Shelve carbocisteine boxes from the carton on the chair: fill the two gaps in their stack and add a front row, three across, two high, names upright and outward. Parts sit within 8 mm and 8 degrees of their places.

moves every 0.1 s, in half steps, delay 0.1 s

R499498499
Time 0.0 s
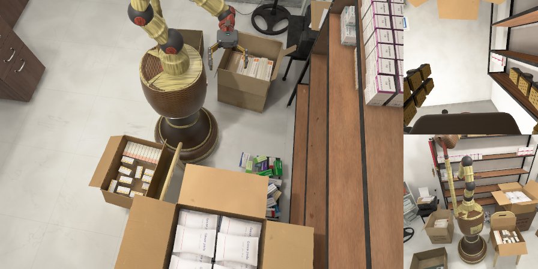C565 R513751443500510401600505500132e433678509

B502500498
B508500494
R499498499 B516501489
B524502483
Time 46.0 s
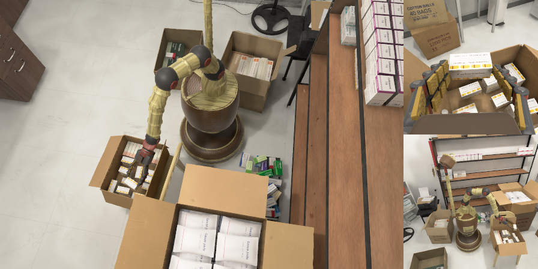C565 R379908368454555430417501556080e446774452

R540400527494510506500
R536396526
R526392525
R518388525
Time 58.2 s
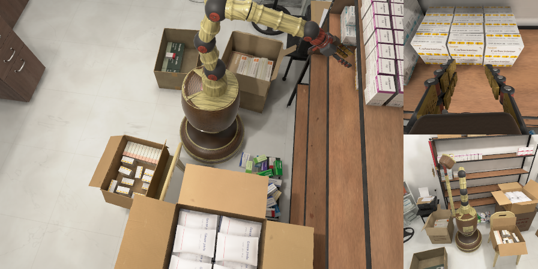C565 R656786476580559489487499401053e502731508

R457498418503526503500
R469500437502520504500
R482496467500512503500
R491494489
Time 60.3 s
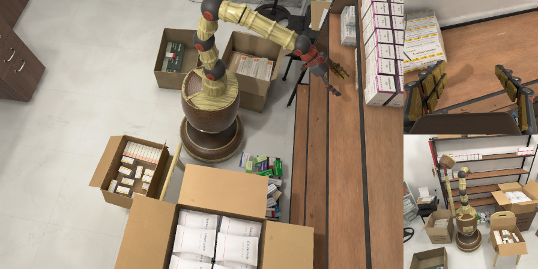C565 R641786437573558464455500411089e498731509

R434508366497528497500
R427510370497528500500
R422512373497528500500
R416512376497528500500
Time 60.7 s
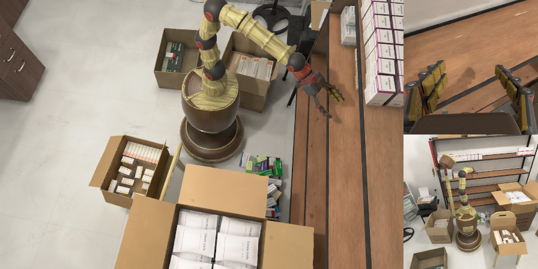C565 R629789410566556451440501420089e501731507

R411514382500528500500
R405516385500526500500
R401520389499526501500
R397524394499526501500
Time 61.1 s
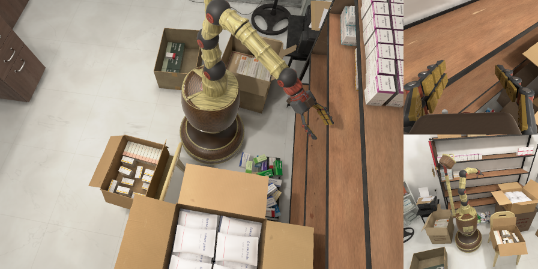C565 R614792388558556441428501431089e504731503

R394526400500526503500
R390528404501526501500
R387530410501526501500
R382534415501526501500
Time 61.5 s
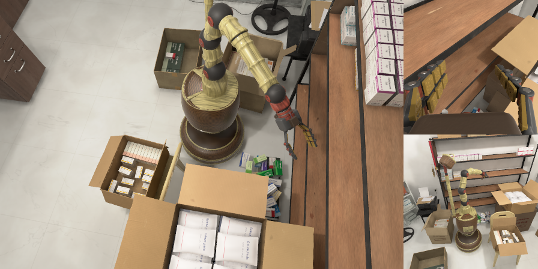C565 R591798364545557431416501446089e506732497

R378534423500526503500
R374534430501524501500
R370530437501524501500
R364528446501526501500
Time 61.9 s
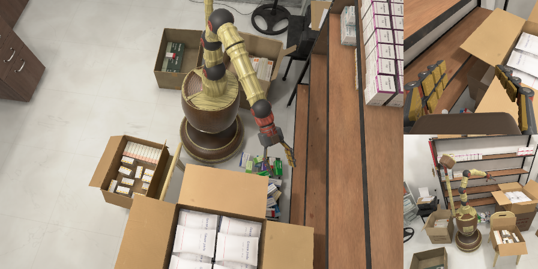C565 R566806347532558425408501461089e506733491

R362528454500526503500
R359526463500524503500
R355524470499524501500
R352520479497526500500
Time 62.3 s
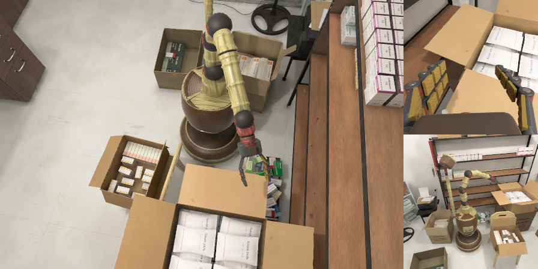C565 R539812337519559422403500477089e504734487

R351518486494526500500
R350516493492524500500
R347518498486524500500
R346518506486524500500
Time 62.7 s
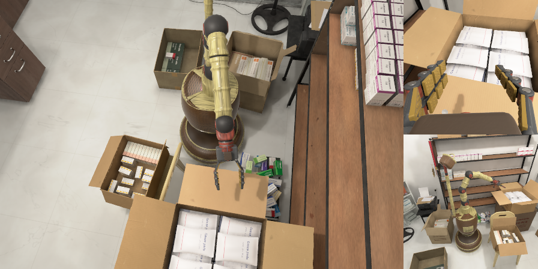C565 R510817333505556418400500494089e500735485

R345520513486524500500
R343520520489526500500
R345522527493526502500
R350524534497526503500
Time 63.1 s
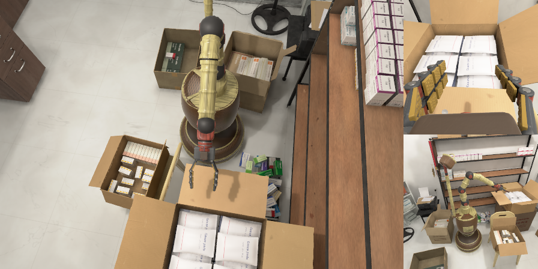C565 R480821334491548413401501511089e496736485

R355528539499524501500
R360534546500524500500
R361536550503526500500
R366538557503526500500
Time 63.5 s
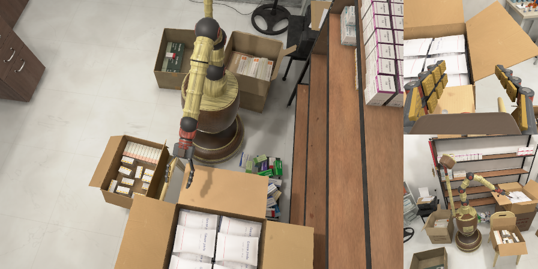C565 R450828341476547415404501527089e492738484

R370542564503524500500
R376548570503524500500
R380548574506524500500
R386552579506526500500
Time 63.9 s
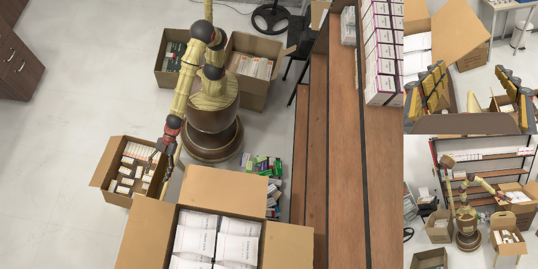C565 R424837354463549421410501543089e486739483

R390554584503526500500
R398556585501524499500
R409552582501522499500
R432540565501518501500
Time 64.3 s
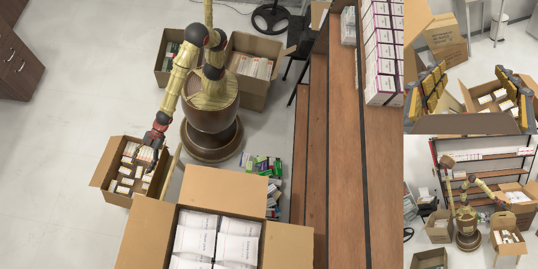C565 R404847368452551429417500556089e480742481

R456528546501512501500
R481514526
R495502511
hold
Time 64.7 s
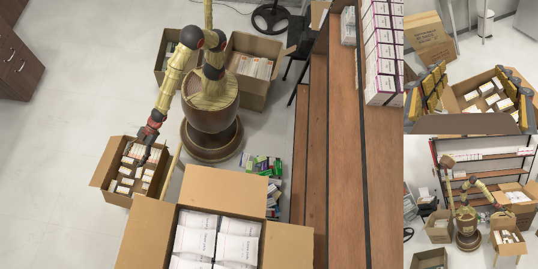C565 R391855380446552434423501564089e475744481

R501496501
hold
hold
R504496501
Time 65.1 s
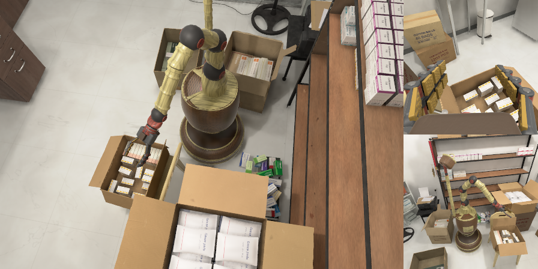C565 R390855380445552434423500564089e475744481

R506496503
hold
hold
hold
R496504502498496496500
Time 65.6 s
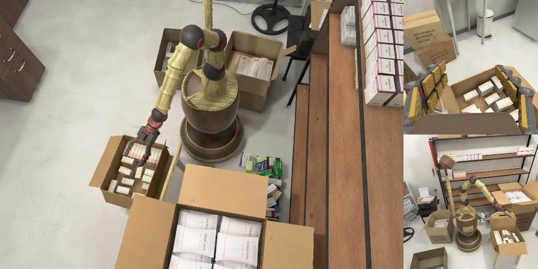C565 R391855380445552434423500564089e476744481

R489512506498492487500
R480520509502490483500
R476522511507490481500
R475526512514488483500
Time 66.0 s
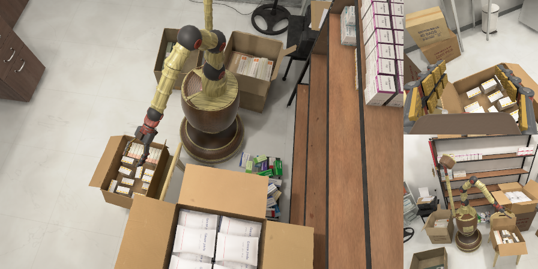C565 R388858381452556432421506561089e472744480

R473532513519488485500
R466540515524492489500
R459550519528496494500
R450568521528498496500
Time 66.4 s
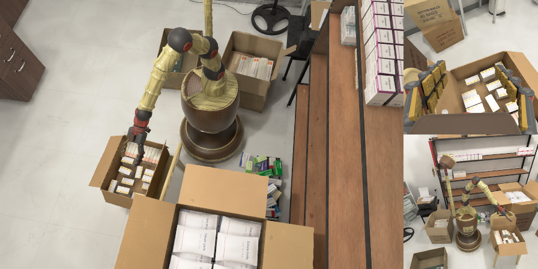C565 R382865383464569437417507556089e461742475

R440588526523500497500
R436604527511496494500
R434610529500490494500
R438614527490484499500
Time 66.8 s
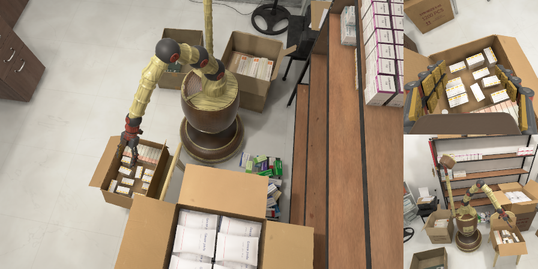C565 R370884388468579448416502555089e446750467

R443616526482482505500
R450618521479482513500
R457620520479486519500
R472620512485492519500
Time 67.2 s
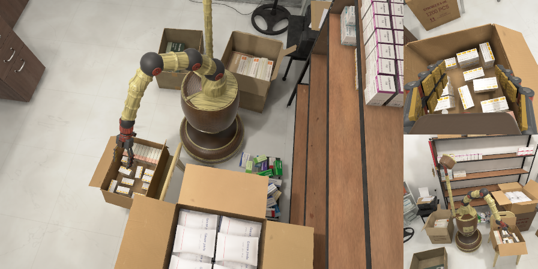C565 R357909393475574437410506543089e425771466

R485614507489496514500
R494590503
R500560503
R501524501
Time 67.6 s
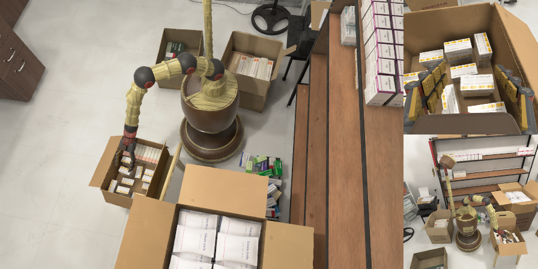C565 R353934395472566431408501539089e413793464

hold
hold
hold
R497516500
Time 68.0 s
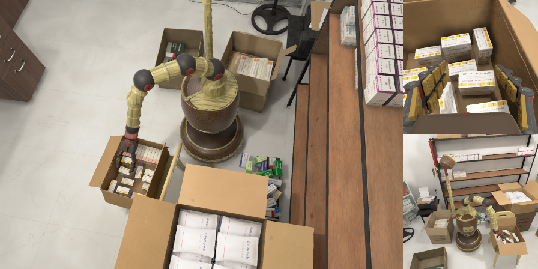C565 R353937395471566430408501539089e412797463

R492534500
R489548500
R489546500
R496540502
